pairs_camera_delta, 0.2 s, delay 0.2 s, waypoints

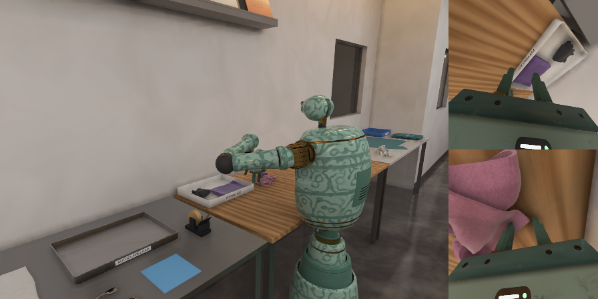R 235 234 2086, -8 94 35, -82 14 -56, 38. L 101 123 1614, -17 80 57, -88 -39 28, 38. Base. Camera 706, -1 -98 -22

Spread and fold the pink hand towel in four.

R: position x=+0 y=+3 z=+0 rotation rx=+0.1 ry=-0.1 rz=+0.4 grip=-8 | L: position x=+0 y=+0 z=+0 rotation rx=-0.2 ry=+0.1 rz=+0.0 | base forward=+0 left=+0 turn_left=+0.0
